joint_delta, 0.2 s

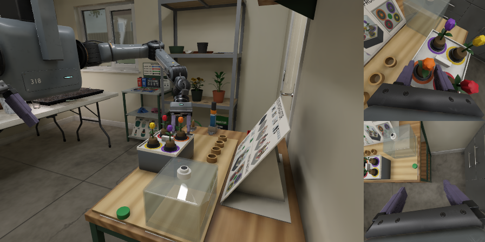R joints 35 94 -11 141 -76 7 -43, 382 -334 286, 44 21 -87, 16 -98 -15, 94. L joints 99 54 -119 101 -26 17 -106, 552 168 133, 24 -64 -73, -93 -36 1, 51. Torso joints 549. Base. Camera 850 -554 436, -36 88 -32, 93 38 0

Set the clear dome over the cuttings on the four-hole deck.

R500499501500499500500500 L511504505506489503506500 B500500500
